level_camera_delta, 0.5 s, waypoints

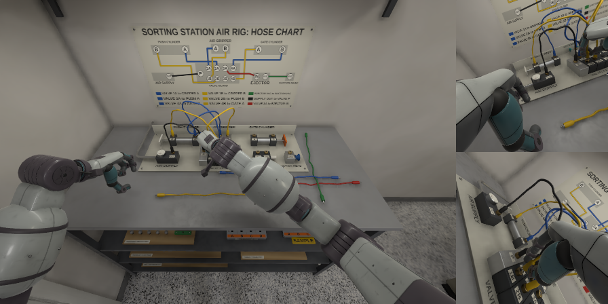R -76 572 596, 9 85 51, -63 -35 70, 0, tips 18 50 151, 36 71 156, 8 62 152. L -364 550 410, 26 96 7, 5 6 -100, 35, tips 23 -20 140, 23 -96 141, 9 -54 92. Base. Head 0 45. Camera 666, 0 71 71, 100 0 0

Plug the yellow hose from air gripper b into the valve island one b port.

R502500501499500506500t506518493i495485494m500494497 L500501501500500500501t499500500i499499500m500501500
